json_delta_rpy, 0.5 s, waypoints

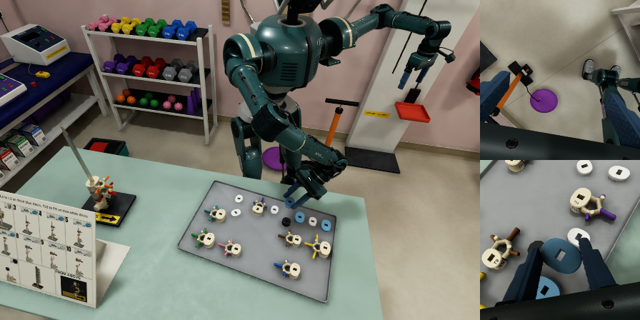R 424 -213 81, -8 -70 -71, -99 12 0, 43. L 294 469 313, 1 0 -100, 0 -100 0, 110. Base. Camera 820 -665 840, -61 36 -70, 49 87 2

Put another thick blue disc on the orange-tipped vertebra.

{"right": {"position": {"x": 21.8, "y": -185.6, "z": 47.0}, "rotation": {"roll": -0.1, "pitch": -0.2, "yaw": -1.3}, "grip": 0.35}, "left": {"position": {"x": 0.0, "y": -0.1, "z": 0.0}}, "base": {"forward": -0.2, "left": 0.1, "turn_left": 0.0}}
